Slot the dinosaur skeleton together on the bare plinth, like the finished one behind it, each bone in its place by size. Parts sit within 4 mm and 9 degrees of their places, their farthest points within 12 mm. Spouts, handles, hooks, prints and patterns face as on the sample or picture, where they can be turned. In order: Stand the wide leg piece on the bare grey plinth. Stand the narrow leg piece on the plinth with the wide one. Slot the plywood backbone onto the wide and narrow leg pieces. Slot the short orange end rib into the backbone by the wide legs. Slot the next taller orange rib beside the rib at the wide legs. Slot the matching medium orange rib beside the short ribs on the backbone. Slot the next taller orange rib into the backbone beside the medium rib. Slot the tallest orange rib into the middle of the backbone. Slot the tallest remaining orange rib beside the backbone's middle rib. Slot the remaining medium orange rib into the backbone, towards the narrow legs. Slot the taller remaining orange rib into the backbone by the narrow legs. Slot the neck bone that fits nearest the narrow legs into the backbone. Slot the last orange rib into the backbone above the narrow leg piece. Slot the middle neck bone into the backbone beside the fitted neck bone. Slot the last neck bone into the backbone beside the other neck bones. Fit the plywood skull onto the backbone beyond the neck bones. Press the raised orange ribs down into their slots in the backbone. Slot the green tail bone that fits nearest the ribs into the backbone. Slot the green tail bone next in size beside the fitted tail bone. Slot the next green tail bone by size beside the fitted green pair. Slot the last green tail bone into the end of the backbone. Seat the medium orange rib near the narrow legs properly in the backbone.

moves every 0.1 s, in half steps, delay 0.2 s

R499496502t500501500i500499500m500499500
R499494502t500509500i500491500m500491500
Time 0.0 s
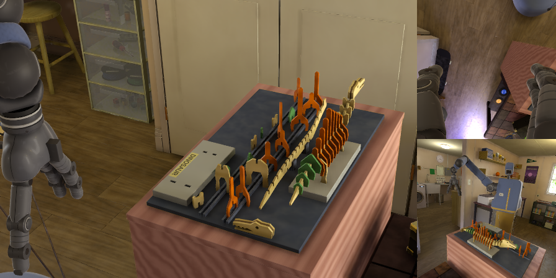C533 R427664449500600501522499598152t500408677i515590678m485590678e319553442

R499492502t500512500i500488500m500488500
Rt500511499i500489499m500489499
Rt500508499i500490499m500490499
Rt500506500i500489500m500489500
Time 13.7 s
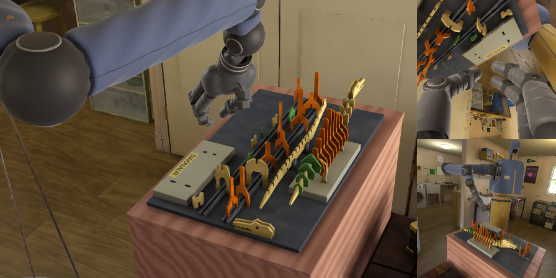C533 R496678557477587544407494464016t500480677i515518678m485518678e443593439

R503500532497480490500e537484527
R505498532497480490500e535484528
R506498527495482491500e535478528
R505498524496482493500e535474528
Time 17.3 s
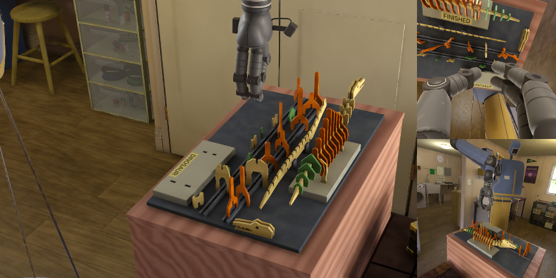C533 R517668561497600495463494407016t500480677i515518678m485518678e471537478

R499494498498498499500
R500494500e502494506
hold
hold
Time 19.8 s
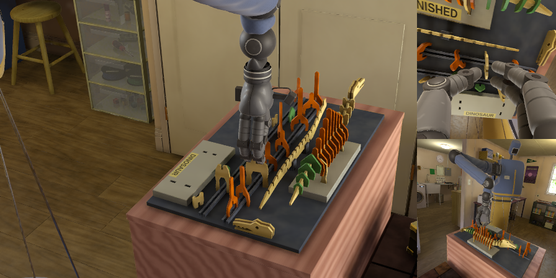C533 R518708560498600494464493407016t500480677i515518678m485518678e480569480

R496514499500496500500
R496520501
R496524501500498500500
R498522501
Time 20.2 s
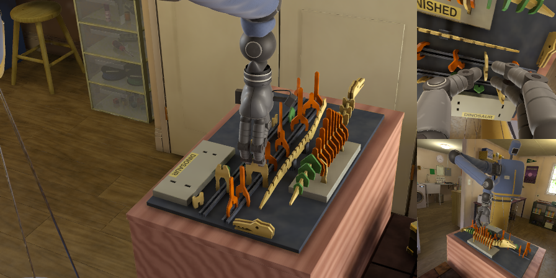C533 R517710560497600494467493406016t500480677i515518678m485518678e480570480

R496516501
R497508503e498524494
R499502502
hold
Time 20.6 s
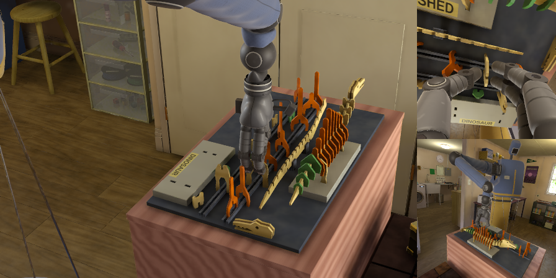C533 R517715560497600493467493406016t500480677i515518678m485518678e481574480

hold
Rt500505500i500495500m500495500
hold
Rt500505500i500495500m500495500
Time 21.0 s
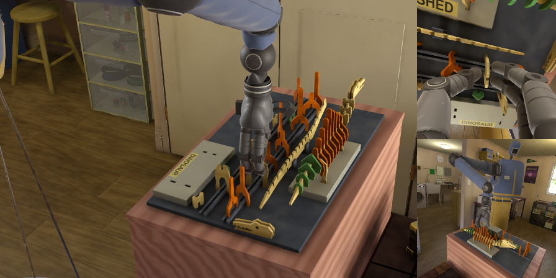C533 R518716560497600494467493406015t500481677i515518678m485518678e481575480

Rt500505500i500495500m500495500
Rt500505500i500495500m500495500
Rt500505500i500494500m500494500
Rt500504498i500496498m500496498
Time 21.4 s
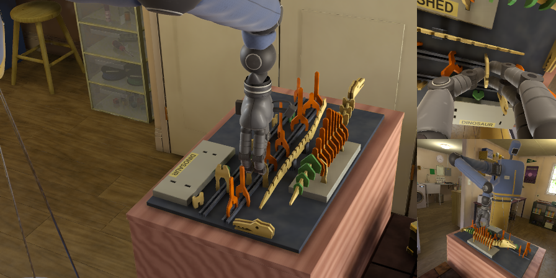C533 R518716560497600494467493406002t500487677i515512679m485512679e481575480

Rt500513493i500490495m500490495
Rt500522487i500483491m500483491
Rt500525487i500481491m500481491
hold
R496492501
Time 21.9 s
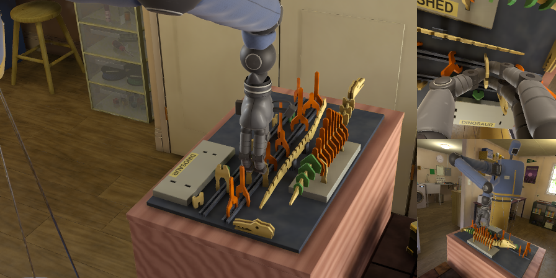C533 R518716560497600494467493406000t500489676i515510678m485510678e481575480

R496484501
R494468502
R490450503
R476434503500502500500
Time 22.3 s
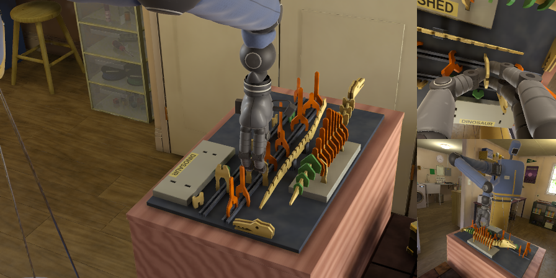C533 R517714559497600494467493406000t500489676i515510678m485510678e480573479

R454428500500506500500e481468476
R430432501500508500500e474470468
R402448500498510501500e473482464
R385472499499512502500e477498471
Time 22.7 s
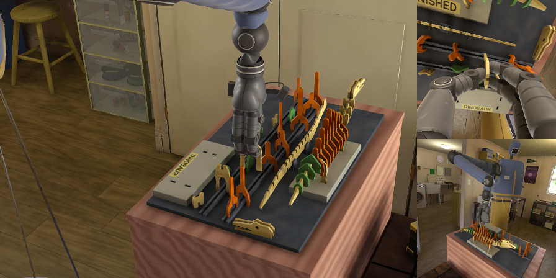C533 R510700559498600494465494407000t500489676i515510678m485510678e475566473

R378490501499514502500e480506472
R384514501499512502500e488518480
R404532500499510502500e494530485
R430546501499508502500e503530495
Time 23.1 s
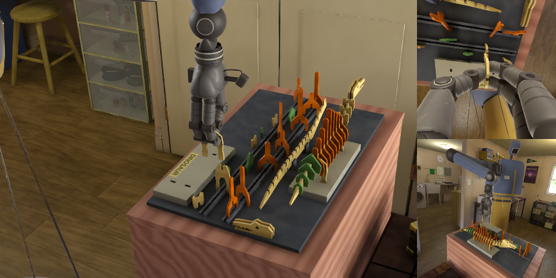C533 R486695559498600494456493410000t500489676i515510678m485510678e471567467

R457556502
R478548502501502502500
R489532499
R496514499
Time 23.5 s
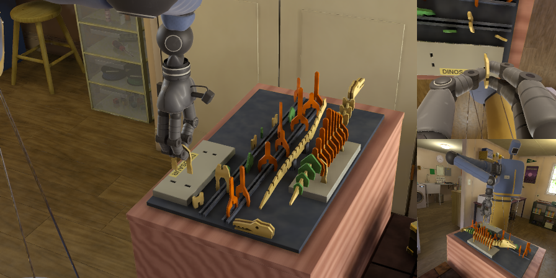C533 R473706559496600493452492413000t500489676i515510678m485510678e473573469

hold
R497498503
hold
hold
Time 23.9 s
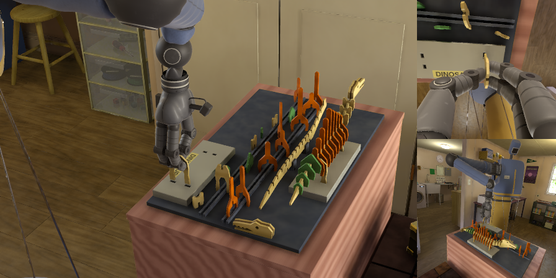C533 R472709558496600493452492413000t500489676i515510678m485510678e473575468

hold
hold
R499498502
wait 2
R498496501
hold
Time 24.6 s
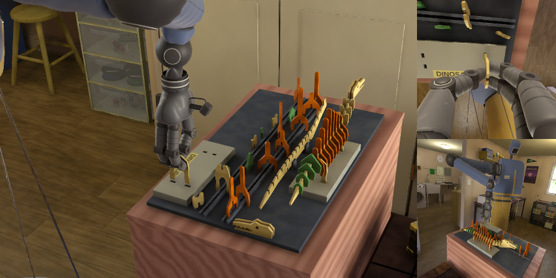C533 R472710559496600493452492413000t500489676i515510678m485510678e473575469

R498498501
R499502502
R499506502498502501500
R499508502
R499506502
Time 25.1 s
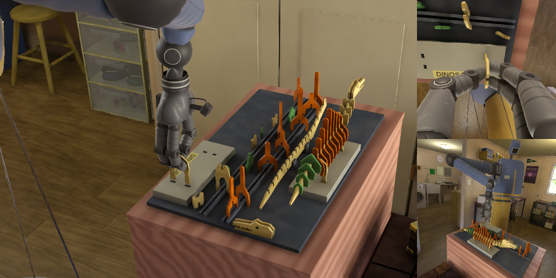C533 R473710558496600493452492413000t500489676i515510678m485510678e474576469

R496506501
R498508501
R498508501
R499508502
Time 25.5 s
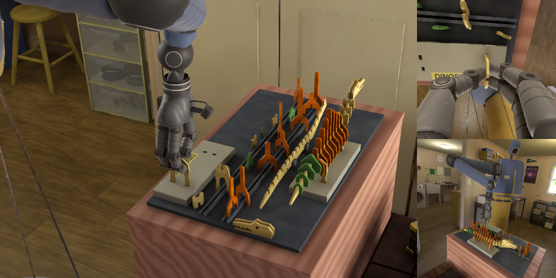C533 R473712558495600493451491413000t500489676i515510678m485510678e474577470

R499510502
R498510501
R498510501
R498510501
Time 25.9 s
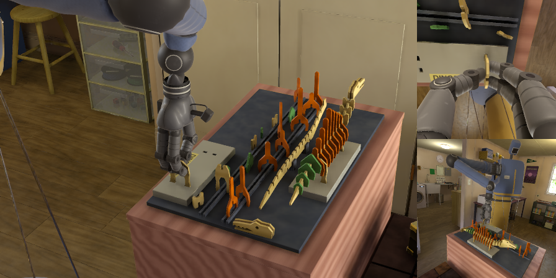C533 R473714559495600493451491413000t500489676i515510678m485510678e474578470

hold
R498508501
hold
hold
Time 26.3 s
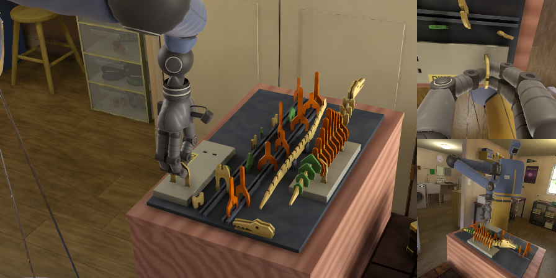C533 R473715559495600493451491413000t500489676i515510678m485510678e474578470

R498504501t500512495i500490496m500490496
R498500501t500499500i500499500m500499500
Rt500499500i500501500m500501500
Rt500498500i500502500m500502500
Rt500497500i500504500m500504500
R496496501t500501500i500500499m500500499
R496488501t500495500i500505500m500505500
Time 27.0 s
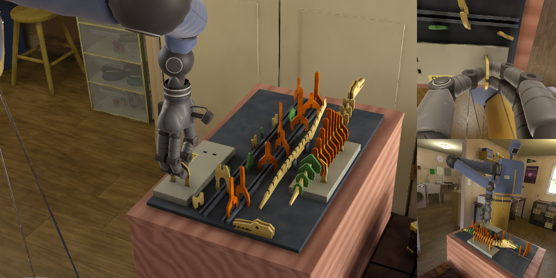C533 R473715558495600493451491413003t500486676i515512678m485512678e474579470

R499478502i500505500m500505500e498484499
R504464501500498500500t500495500
R515454500500496500500
R536456496500494500500
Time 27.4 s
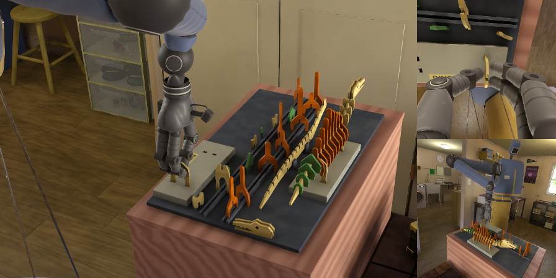C533 R473712558495600493451491413013t500482676i515517678m485517678e474575469

R557464494500490500500i500501500m500501500
R572478490500486500500
R578490489501486498500e495490497
R566500492501488498500
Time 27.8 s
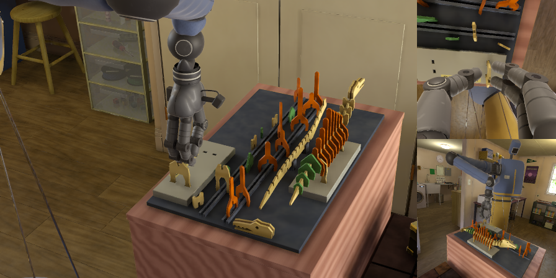C533 R483704557496600493457492410016t500480676i515519678m485519678e472571468

R548504495499492498500
R527508499499496498500
R508512500
R498508501
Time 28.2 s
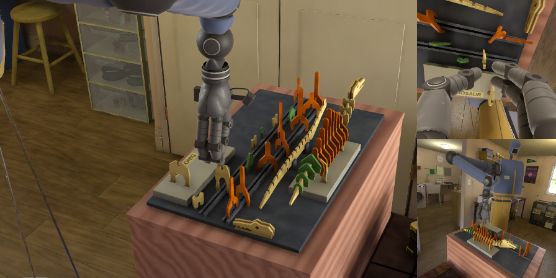C533 R497705555497600493464493407016t500480676i515519678m485519678e473570469

hold
hold
hold
R499500502
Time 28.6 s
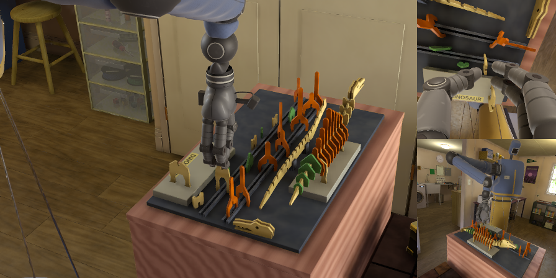C533 R497707555497600493464493407016t500480676i515519678m485519678e473571469

R499504502
R498510501
R498514501502500499500
R498520501
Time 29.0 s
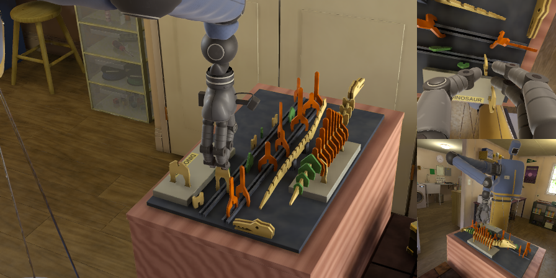C533 R497708555497600493464493407016t500480676i515519678m485519678e473572469

R496524501
R497522503
R497518503
R497512503
